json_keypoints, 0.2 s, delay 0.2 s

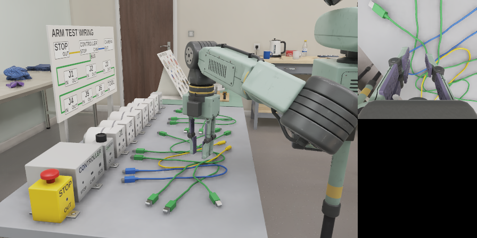R 521 39 92, 0 1 -100, 92 -39 0, 30. Base. Camera 461 804 398, 15 -95 -28, -99 -15 0
{"arm": {"points": [521.8, 38.4, 212.2, 498.4, 48.7, 92.3, 544.5, 29.3, 92.1]}, "base": [0.0, 0.0, 0.000]}

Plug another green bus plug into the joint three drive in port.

{"arm": {"points": [564.6, -50.5, 229.5, 548.5, -30.8, 109.6, 579.8, -69.8, 109.4]}}
